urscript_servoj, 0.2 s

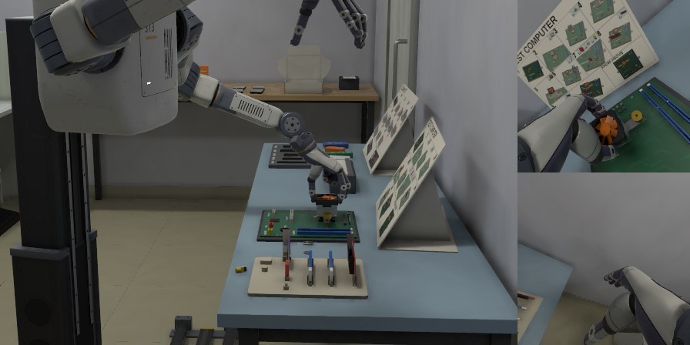R joints 112 18 -78 112 -101 102 -89, 452 17 1336, 0 0 -100, 100 0 0, 96, tips 15 -12 123, 21 106 124, 4 106 125, -13 107 122, -28 104 102. L joints -43 56 27 83 77 -31 -16, 327 649 873, 0 0 -100, -97 -23 0, 53, tips 15 -11 124, 24 -79 125, 6 -80 125, -10 -43 56, -22 -42 51. Torso joints 845. Base. Camera 749 -1410 1431, -28 93 -23, 96 29 0
servoj([1.9592, 0.3171, -1.3633, 1.9528, -1.7544, 1.7751, -1.5501]) # right
rq_move(0) # right
set_thumb([0.015, -0.012, 0.123]) # right
set_index([0.021, 0.106, 0.124]) # right
set_middle([0.004, 0.106, 0.125]) # right
set_ring([-0.013, 0.107, 0.122]) # right
set_little([-0.028, 0.104, 0.102]) # right
servoj([-0.7502, 0.9781, 0.4643, 1.4470, 1.3495, -0.5466, -0.2863]) # left
rq_move(113) # left
set_thumb([0.015, -0.011, 0.124]) # left
set_index([0.024, -0.079, 0.125]) # left
set_middle([0.006, -0.080, 0.125]) # left
set_ring([-0.010, -0.043, 0.056]) # left
set_little([-0.022, -0.042, 0.051]) # left
set_torso([0.845])
set_base([0.000, 0.000, 0.0000])

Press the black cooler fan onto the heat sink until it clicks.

servoj([1.9596, 0.3179, -1.3628, 1.9564, -1.7541, 1.7759, -1.5474]) # right
servoj([-0.7536, 0.9763, 0.4689, 1.4475, 1.3492, -0.5466, -0.2867]) # left
rq_move(153) # left
set_thumb([0.016, -0.031, 0.121]) # left
set_index([0.022, -0.069, 0.124]) # left
set_middle([0.006, -0.070, 0.123]) # left
set_ring([-0.010, -0.042, 0.056]) # left
set_base([0.000, 0.000, 0.0004])
